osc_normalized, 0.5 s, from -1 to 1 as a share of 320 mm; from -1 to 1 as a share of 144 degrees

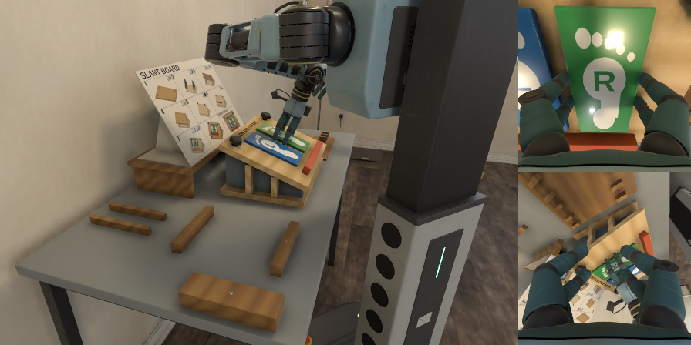R 523 -105 246, -11 41 -90, -96 -27 0, 40, tips 19 -28 131, 19 28 131, -19 28 131, -19 -28 131. L 427 64 138, 23 25 -94, 72 -70 -1, 84, tips 19 50 131, 19 -50 131, -19 -51 132, -19 49 132. Base. Camera -518 616 499, 82 -40 -42, -44 -90 0

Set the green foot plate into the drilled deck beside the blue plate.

[0.000, 0.000, 0.000, 0.000, 0.000, 0.000, 0.29, 0.000, 0.000, 0.000, 0.000, 0.000, 0.000, 0.000, 0.000, 0.000, 0.000, 0.000, 0.000, -0.004, -0.005, 0.012, 0.000, 0.000, 0.000, -0.55, 0.000, 0.061, 0.000, 0.000, -0.090, 0.003, 0.000, -0.086, 0.000, 0.000, 0.089, 0.005, 0.000, 0.000, 0.000]
